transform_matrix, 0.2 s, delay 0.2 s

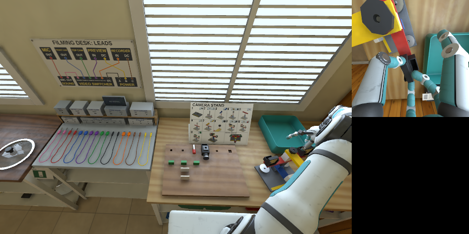R 533 -515 999, 3 0 -100, 57 -82 2, 38, tips 0 -31 145, 88 -29 145, 6 9 137, -21 33 147, -100 -33 140. Base. Camera 24 186 1720, 70 3 -71, 4 -100 0
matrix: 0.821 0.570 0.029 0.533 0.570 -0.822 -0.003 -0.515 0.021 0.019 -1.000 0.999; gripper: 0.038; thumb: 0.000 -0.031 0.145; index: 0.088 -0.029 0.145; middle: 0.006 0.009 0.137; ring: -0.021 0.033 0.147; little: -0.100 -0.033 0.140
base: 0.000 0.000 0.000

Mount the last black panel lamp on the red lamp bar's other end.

matrix: 0.818 0.573 0.048 0.530 0.574 -0.819 -0.007 -0.514 0.035 0.034 -0.999 0.993; gripper: 0.023; thumb: 0.001 -0.007 0.134; index: 0.089 -0.029 0.145; middle: 0.006 0.009 0.136; ring: -0.007 -0.001 0.129
